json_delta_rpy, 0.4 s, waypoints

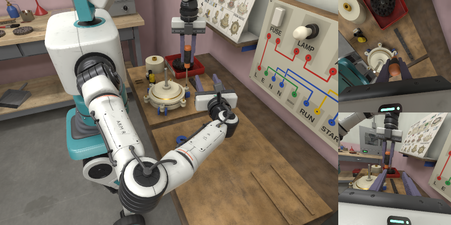R 426 -175 208, 28 96 -6, 96 -28 1, 56. L 424 -9 210, 0 0 -100, 91 -42 0, 29. Base. Camera 68 -761 649, 25 70 -67, 94 -35 -2

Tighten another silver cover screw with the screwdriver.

{"right": {"position": {"x": 0.3, "y": 0.1, "z": 0.3}}, "left": {"position": {"x": 0.6, "y": 0.0, "z": -6.8}, "rotation": {"roll": -0.1, "pitch": -0.1, "yaw": -17.2}, "grip": 0.00}, "base": {"forward": -0.1, "left": 0.0, "turn_left": 0.0}}
